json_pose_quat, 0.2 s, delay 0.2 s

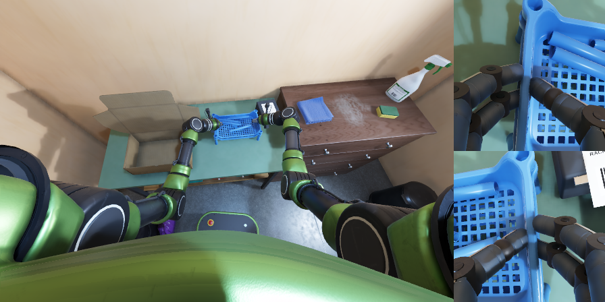R 693 -138 852, 50 21 -84, 18 -97 -14, 0, tips 0 -8 144, 12 11 146, -12 4 146. L 647 115 851, 54 -3 -84, 18 -97 14, 0, tips 0 7 144, 12 -13 146, -12 -5 145. Base. Camera 96 4 1661, 43 3 -90, 7 -100 0
{"right": {"position": [0.693, -0.138, 0.852], "rotation": [0.091, -0.957, -0.070, -0.266], "gripper": 0.000, "thumb": [0.000, -0.008, 0.144], "index": [0.012, 0.011, 0.146], "middle": [-0.012, 0.004, 0.146]}, "left": {"position": [0.647, 0.115, 0.851], "rotation": [0.045, 0.953, 0.106, 0.281], "gripper": 0.000, "thumb": [0.000, 0.007, 0.144], "index": [0.012, -0.013, 0.146], "middle": [-0.012, -0.005, 0.145]}, "base": [0.000, 0.000, 0.000]}

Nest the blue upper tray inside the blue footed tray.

{"right": {"position": [0.693, -0.138, 0.849], "rotation": [0.091, -0.957, -0.071, -0.266], "gripper": 0.006, "thumb": [0.000, -0.013, 0.145], "index": [0.012, 0.015, 0.146], "middle": [-0.012, 0.008, 0.146]}, "left": {"position": [0.647, 0.116, 0.850], "rotation": [0.045, 0.953, 0.106, 0.280], "gripper": 0.006, "thumb": [0.000, 0.011, 0.144], "index": [0.012, -0.017, 0.146], "middle": [-0.012, -0.010, 0.145]}}
